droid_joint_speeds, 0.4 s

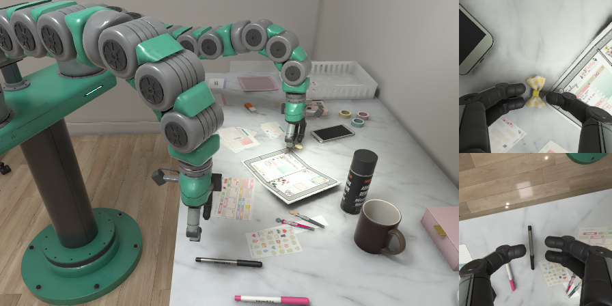R joints 2 23 4 5 -3 30 -116, 809 -313 844, 0 0 -100, -29 96 0, 26, tips 0 -22 130, 12 21 131, -12 21 130. L joints 0 33 0 -6 5 33 88, 892 180 758, 11 -9 -99, -6 -99 8, 28, tips 0 23 130, 12 -22 130, -12 -22 131. Camera 1047 -738 1364, -31 76 -58, 92 38 1

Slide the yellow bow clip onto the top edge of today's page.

[0.00, 0.00, 0.00, 0.00, 0.00, 0.00, 0.00, 0.79, 0.000, 0.000, 0.000, 0.000, 0.000, 0.000, 0.000, 0.000, 0.000, 0.00, 0.02, 0.00, -0.03, 0.00, 0.02, 0.00, 0.77, 0.000, 0.000, 0.000, 0.000, 0.000, 0.000, 0.000, 0.000, 0.000]
